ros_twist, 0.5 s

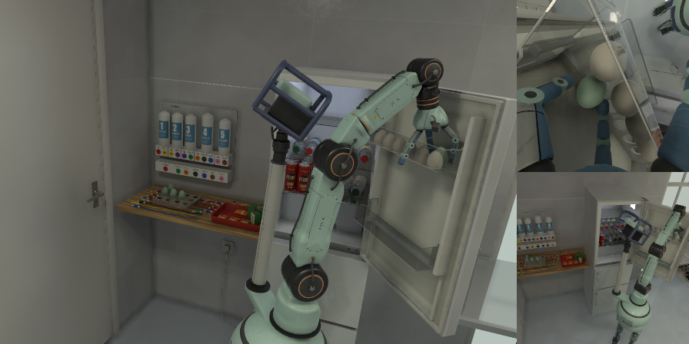R 358 -41 657, 32 -7 -94, -43 88 -21, 104, tips 0 -54 147, 97 56 127, -11 8 147. Base. Camera -535 -899 925, 34 89 -31, 94 -34 7

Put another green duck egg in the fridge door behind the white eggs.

twist: {linear: {x: 0.003, y: 0.006, z: 0.074}, angular: {x: -0.01, y: -0.25, z: 0.00}}
gripper: {position: 0.104}
thumb: {thumb_x: 0.000, thumb_y: -0.003, thumb_z: 0.000}
index: {index_x: 0.000, index_y: 0.000, index_z: 0.000}
middle: {middle_x: 0.000, middle_y: 0.000, middle_z: 0.000}
cmd_vel: {linear: {x: 0.000, y: 0.000}, angular: {z: 0.000}}
